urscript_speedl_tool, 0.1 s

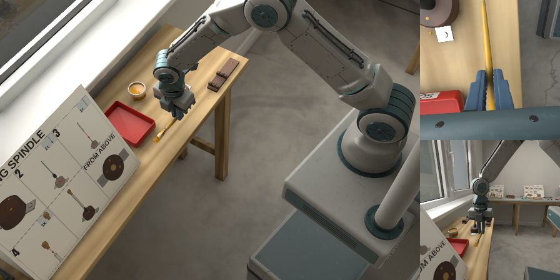R -106 1217 912, 4 100 6, 83 0 -56, 9. Base. Camera 1276, -1 83 56, 100 1 0

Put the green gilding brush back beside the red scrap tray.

speedl(in_tool([-0.015, -0.006, 0.115, 0.00, 0.00, 0.00]), a=5)
rq_move(255)
set_base([0.000, 0.000, 0.00])
